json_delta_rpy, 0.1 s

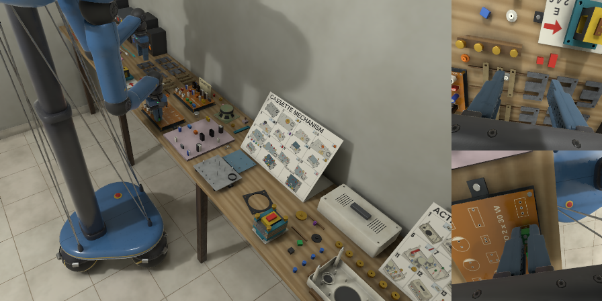R 330 -17 33, 0 0 -100, -100 -1 0, 11. L 446 369 180, 0 0 -100, 0 100 0, 60. Base. Camera -253 -1360 1068, 46 60 -65, 82 -58 4

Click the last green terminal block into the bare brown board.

{"right": {"position": {"x": 0.1, "y": 0.0, "z": -1.7}, "grip": 0.00}}
